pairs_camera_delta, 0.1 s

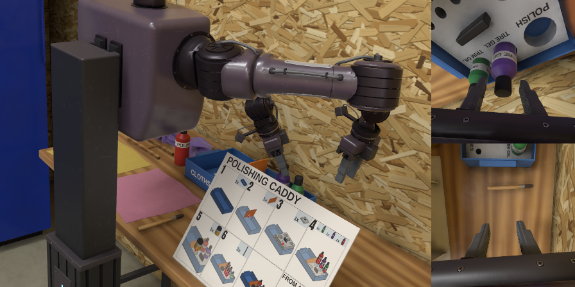R 335 82 1476, -22 82 52, 74 -21 64, 40. L 205 73 1717, 39 86 34, 5 -39 92, 50. Base. Camera 846, 8 -92 -39

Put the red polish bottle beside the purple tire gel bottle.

R: position x=+0 y=+0 z=+0 | L: position x=-4 y=-9 z=-4 | base forward=+0 left=+0 turn_left=+0.0
